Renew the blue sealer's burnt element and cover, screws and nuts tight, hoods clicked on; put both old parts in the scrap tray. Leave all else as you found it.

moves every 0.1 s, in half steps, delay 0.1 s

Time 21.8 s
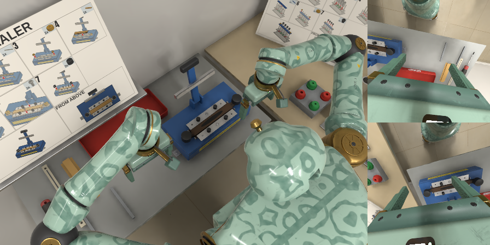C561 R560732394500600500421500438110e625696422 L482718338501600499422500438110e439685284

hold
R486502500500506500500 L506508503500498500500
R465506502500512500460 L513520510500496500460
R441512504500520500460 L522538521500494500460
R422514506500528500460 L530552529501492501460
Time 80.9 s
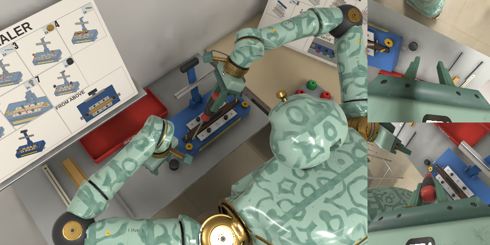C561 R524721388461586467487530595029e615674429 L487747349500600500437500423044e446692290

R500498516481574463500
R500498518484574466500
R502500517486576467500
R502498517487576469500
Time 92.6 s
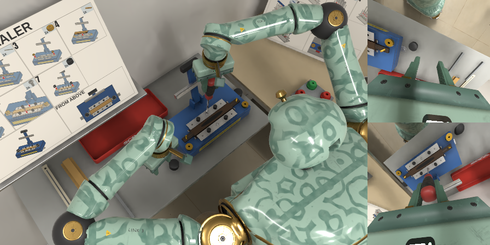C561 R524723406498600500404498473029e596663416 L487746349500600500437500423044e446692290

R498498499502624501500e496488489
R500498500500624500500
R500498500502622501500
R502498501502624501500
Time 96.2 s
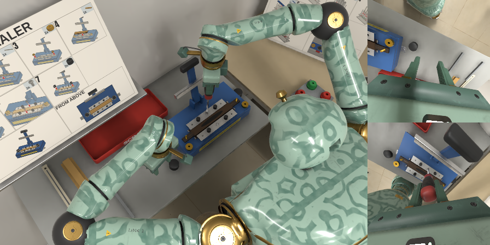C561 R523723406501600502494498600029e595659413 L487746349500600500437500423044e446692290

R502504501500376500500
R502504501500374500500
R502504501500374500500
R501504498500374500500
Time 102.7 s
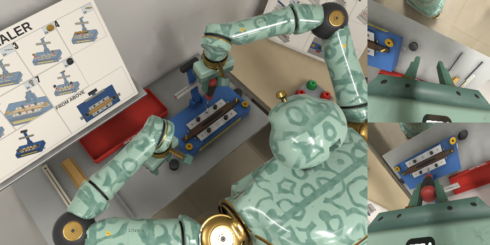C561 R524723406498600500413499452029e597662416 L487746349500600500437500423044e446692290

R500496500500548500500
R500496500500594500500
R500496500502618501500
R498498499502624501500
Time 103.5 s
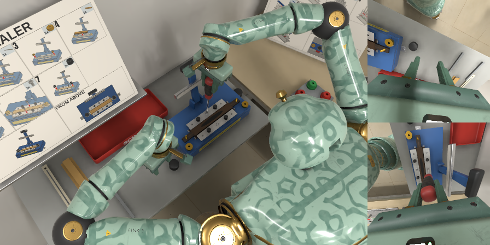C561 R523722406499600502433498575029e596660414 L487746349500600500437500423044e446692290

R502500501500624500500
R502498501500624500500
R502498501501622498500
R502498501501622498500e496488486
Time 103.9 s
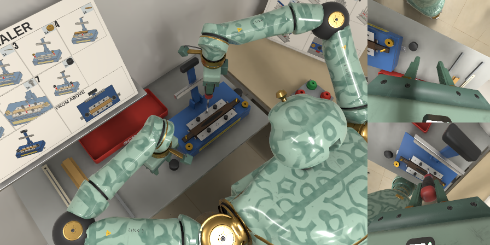C561 R523722407501600502517498599029e595659413 L487746349500600500437500423044e446692290

R503500500502624501500
R501498498503624500500
R503498500500624500500
R503498500500624500500
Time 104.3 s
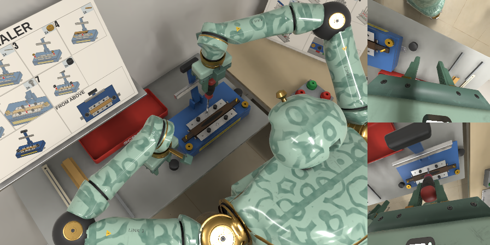C561 R523722407502600501587498548029e595657411 L487746349500600500437500423044e446692290

R503500500500624500500
R501500498501624498500e498484483
R501498498501624498500
R503498497501624498500
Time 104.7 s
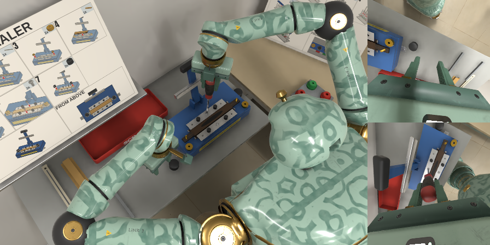C561 R524722407501600499592499462029e595655408 L487746349500600500437500423044e446692290

R503500497500624500500
R501500498500616500500e505496497
R501502498500574500500
R501506498500520500500
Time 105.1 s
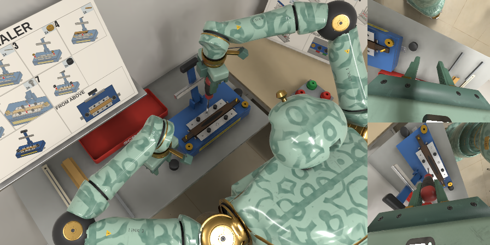C561 R524722406500600499533499406029e595652406 L487747349500600500437500423044e446692290

R501506498500454500500
R500506500498404499500
R499504502498380499500
R502504501497374500500
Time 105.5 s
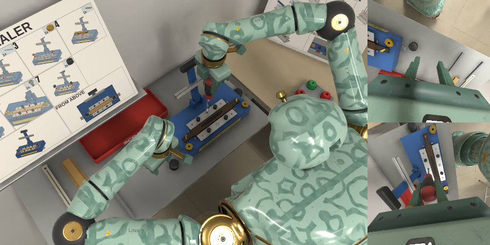C561 R524723406501600499567499426029e595653407 L487746349500600500437500423044e446692290

R502504501499374502500
R500504500500374500500
R500504500498374499500
R500504500498374499500
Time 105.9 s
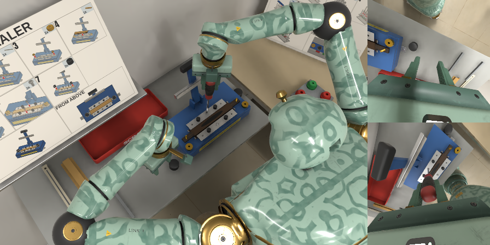C561 R523723407502600500600498506029e595657411 L487746349500600500437500423044e446692290

R500504500500374500500
R501504498500374500500e501506506
R500504500500374500500
R500504500500374500500
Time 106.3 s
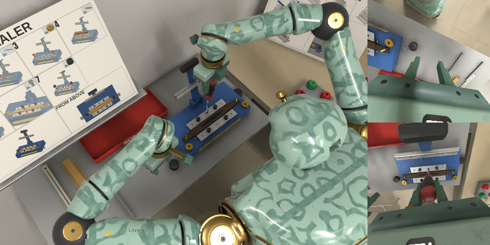C561 R523723406501600502558498582029e594659412 L487746349500600500437500423044e446692290

R500504500500374500500
R503504500500374500500
R503504500500374500500
R502504501500374500500
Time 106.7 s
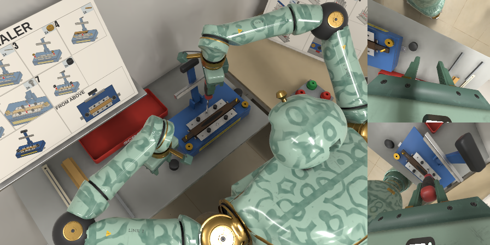C561 R523723406500600502472498596029e595660414 L487746349500600500437500423044e446692290

R500504500500374500500e502504504
R500504500500374500500
R501504498500374500500
R503504500500374500500
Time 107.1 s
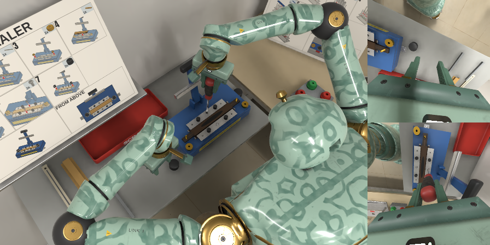C561 R523723406499600502408498538029e596661415 L488746349500600500437500423044e446692290

R502504501500374500500
R502504501500382500500
R500504500500422500500
hold
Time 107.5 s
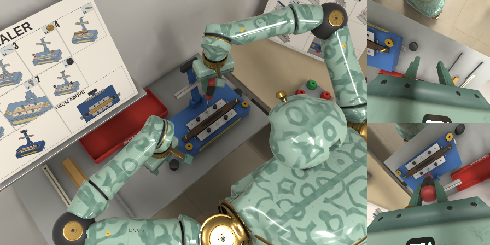C561 R524723406498600501410499457029e596663417 L487746349500600500437500423044e446692290

R500504500
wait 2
R500500500500498500500
R500496500500506500500
R500496500500548500500
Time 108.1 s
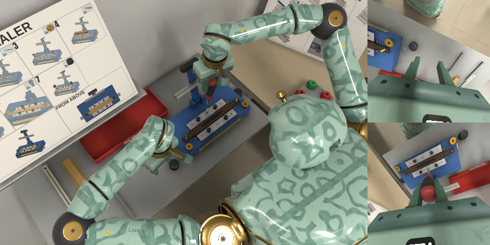C561 R524723406499600500413499452029e596663417 L487746349500600500437500423044e446692290

R501496498502594501500
R501498498502620501500e499488492
R500498500500624500500
R499498502500624500500
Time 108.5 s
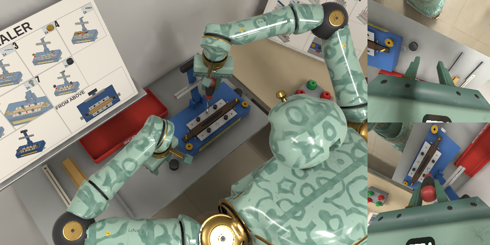C561 R524722406499600502401498517029e596662416 L487746349500600500437500423044e446692290

R500498500502624501500
R500498500502624501500
R500498500502622501500
R500498500500622500500e496490489
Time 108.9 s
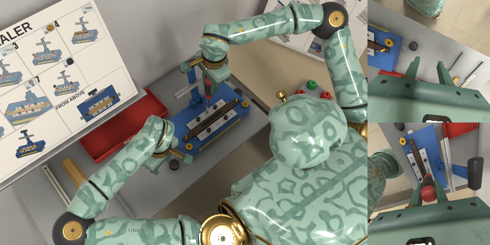C561 R523722406500600502452498588029e596660415 L487746349500600500437500423044e446692290

R502498501500624500500
R502498501500624500500
R502500501500624500500
R501500498500624500500
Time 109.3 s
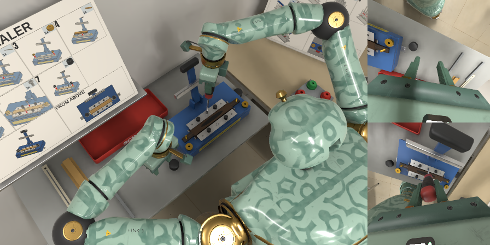C561 R523722407501600501538498592029e595659413 L487746349500600500437500423044e446692290

R503498500501624498500
R503498500501624498500
R503498500500624500500e500486487
R501498498500624500500
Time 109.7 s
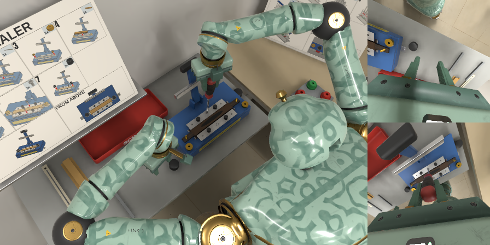C561 R524722407502600500596498528029e595658412 L487746349500600500437500423044e446692290

R501498498501624498500
R501498498501624498500
R501500498500622500500
R503498497500624500500
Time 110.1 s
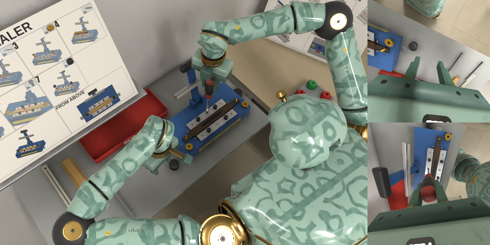C561 R524722407501600499581499442029e595655409 L487746349500600500437500423044e446692290

R503500497500616500500
R501504498500574500500
R501506498500520500500
R501506498500454500500
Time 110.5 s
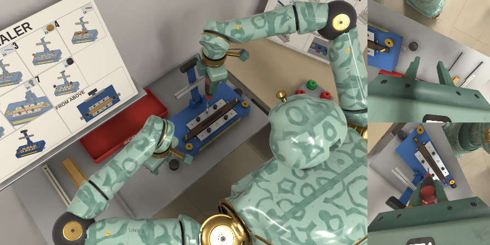C561 R524722406500600499529499404029e595653407 L487746349500600500437500423044e446692290

R500506500500404500500
R500504500498380499500
R500504500498376499500
R502504501497374500500
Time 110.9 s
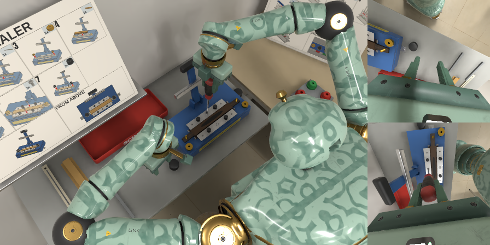C561 R524723406501600500582499442029e595655409 L487746349500600500437500423044e446692290

R502504501497374500500e500510510
R500504500498374499500
R501504498500374500500
R501504498500374500500
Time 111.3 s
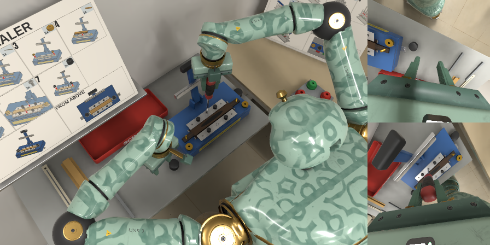C561 R523723407502600501596498528029e594657411 L487746349500600500437500423044e446692290

R502504501498374499500
R500504500498374499500
R500504500500374500500
R501504498500374500500
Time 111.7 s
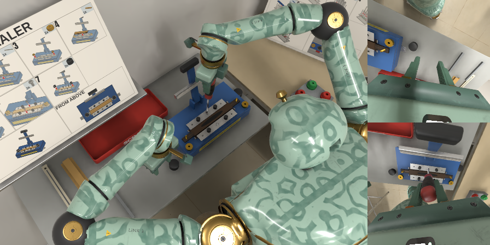C561 R523723406501600502538498592029e595659413 L487746349500600500437500423044e446692290

R501504498500374500500
R500504500498374499500e503506505
R502504501498374499500
R503504500500374500500
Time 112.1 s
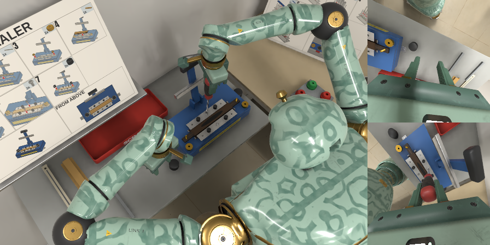C561 R523723406500600502451498587029e595660414 L487746349500600500437500423044e446692290

R503504500500374500500
R503504500500374500500
R503504500500374500500
R503504500500374500500
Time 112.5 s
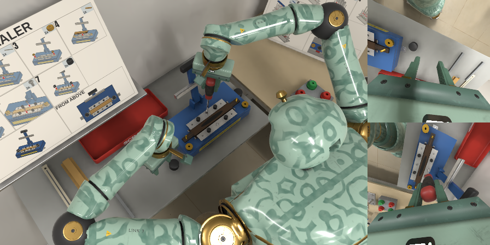C561 R524723406498600502401498516029e596662416 L487746349500600500437500423044e446692290

R502504501498382499500
R500504500498424499500
R500504500500470500500
hold
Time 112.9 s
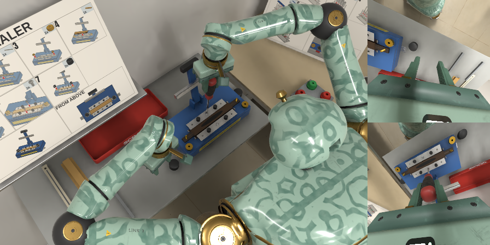C561 R524723406498600500412499452029e597663417 L487746349500600500437500423044e446692290

R500504500500498500500
hold
hold
R501490498500502500500
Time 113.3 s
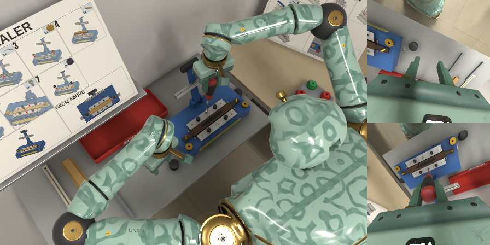C561 R524723406498600500413499451029e596663417 L487746349500600500437500423044e446692290

R501478498500510500500e503484490
R501474498500532500500
R503478497500554500500
R503486497500572500500
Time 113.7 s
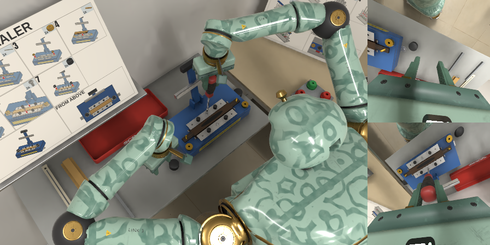C561 R524719406498600500406499466029e597661416 L487746349500600500437500423044e446692290

R504488498500582500500
R507492495500586500500
R506494492499588502500
R506498492497586500500
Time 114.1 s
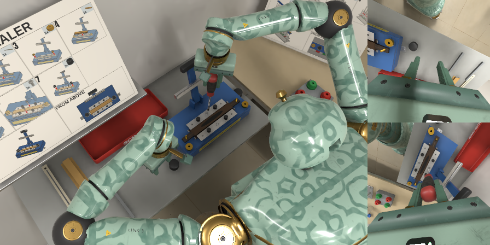C561 R525717405499600501403498524029e597659414 L487746349500600500437500423044e446692290

R505500494498586499500
R508502494498586499500e504490493
R508502491500586500500
R508502491500586500500
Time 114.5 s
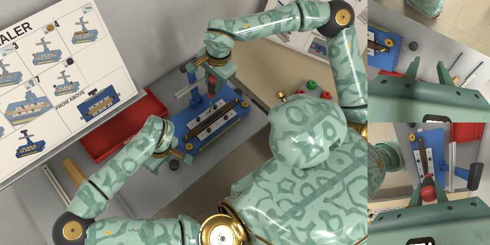C561 R526717404499600500436499576029e598658414 L487747349500600500437500423044e446692290

R506504492498588499500
R508504494498588499500
R508502494500586500500
R508500491500586500500
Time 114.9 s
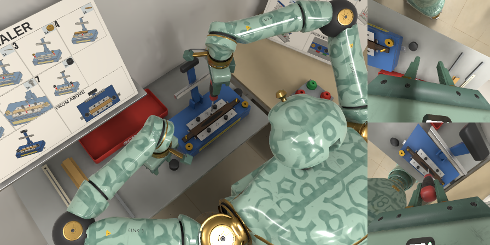C561 R527718402499600500493500600029e599657413 L487746349500600500437500423044e446692290

R508500491498586499500
R506502492498588499500
R506502492500588497500e503486487
R506500492501586498500
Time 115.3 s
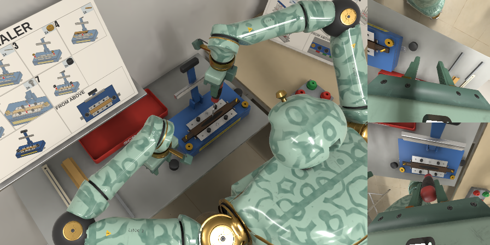C561 R528719401499600499554501584029e600655412 L487746349500600500437500423044e446692290

R506498492501586498500
R508500494500586500500
R508500494498586499500
R506500492498586499500
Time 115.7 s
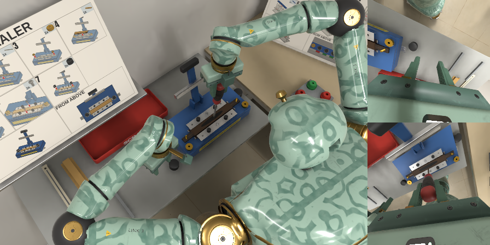C561 R530719399500600500593501537029e601653410 L487746349500600500437500423044e446692290

R506502492498586499500
R506502492501588498500
R506500492501588498500
R506500492500586497500
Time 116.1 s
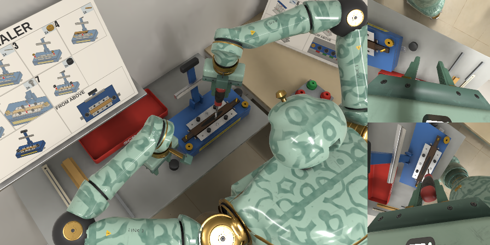C561 R531720398500600499597500475029e602651408 L487746349500600500437500423044e446692290

R506500492498586499500e507494495
R508500494500586500500e507496498
R508500494500584500500
R506500492500576497500
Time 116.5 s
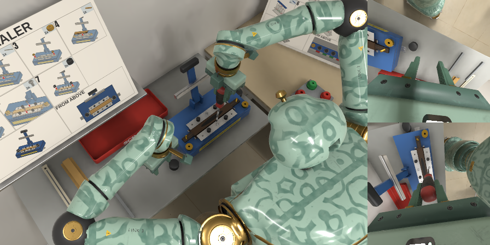C561 R532720397499600499564500423029e603649406 L487746349500600500437500423044e446692290

R505500494500562497500
R504500495500538500500
R503500497500520500500
R501498498500508500500
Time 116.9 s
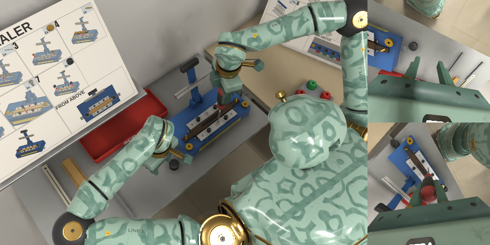C561 R533720396500600499530499405029e603647404 L487746349500600500437500423044e446692290

R500498500
hold
hold
R501502498
R501504498502502501500
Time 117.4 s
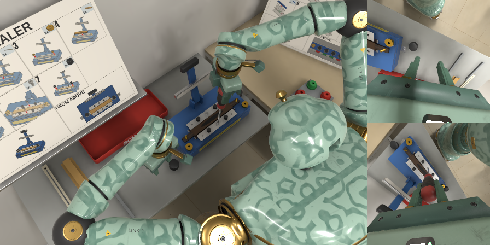C561 R533720396500600499528499404029e603647404 L487746349500600500437500423044e446692290

R500508500
R500508500
R501510498
R501508498
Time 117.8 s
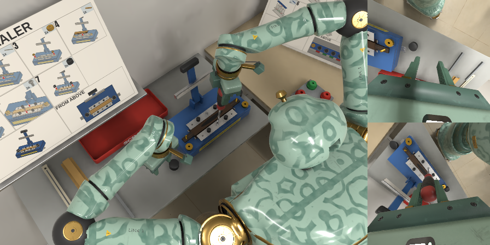C561 R533722396499600499527500404029e603647404 L487746349500600500437500423044e446692290

R501510498
R503510500
R502508501
hold
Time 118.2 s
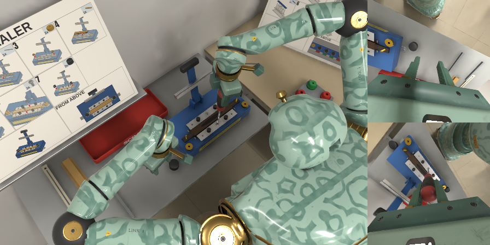C561 R533723396499600500527500404029e603647404 L487746349500600500437500423044e446692290

R500508500
hold
R501508498500492500500
R502508501500450500500
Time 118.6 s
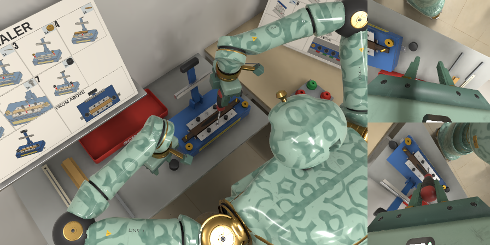C561 R533723396499600500527500404029e603648404 L488746349500600500437500423044e446692290

R502508501499404502500
R500508503499380502500
R499506502500376500500
R499506502500376500500
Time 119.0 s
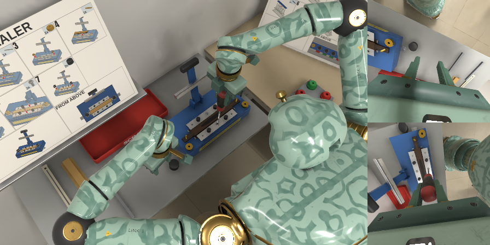C561 R533724396500600499575500433029e603651408 L487746349500600500437500423044e446692290

R500506500500374500500e496514515
R500506500500374500500
R500506500500376500500
R500506500498376499500
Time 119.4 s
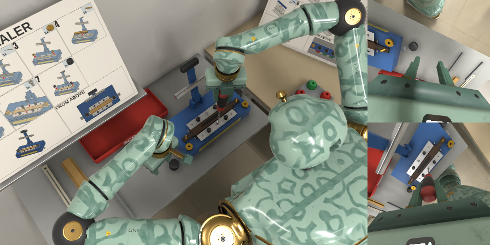C561 R533724396501600500599499517029e602653411 L487746349500600500437500423044e446692290

R500506500498374499500
R500506500500376500500
R502506501500376500500e501510508
R502506501498376499500
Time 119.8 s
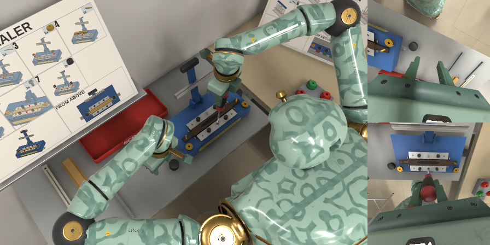C561 R532724396501600501548498588029e601656413 L487746349500600500437500423044e446692290

R500506500500374500500
R501506498500374500500
R503506500500374500500
R503506500500376500500e502506507
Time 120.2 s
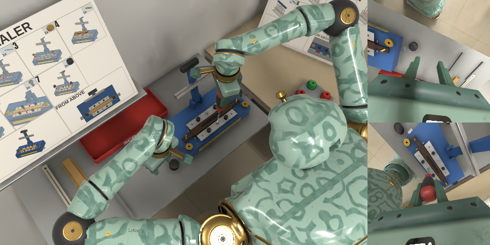C561 R532723395500600502461498592029e601658415 L487746349500600500437500423044e446692290

R502506501500376500500
R502506501500376500500
R502506501500376500500
R502506501500374500500
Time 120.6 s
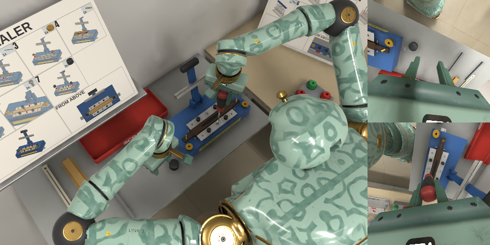C561 R533723395499600502404498528029e602660417 L488746348500600500437500423044e446692290

R502506501500382500500
R502506501500424500500
hold
R500506500
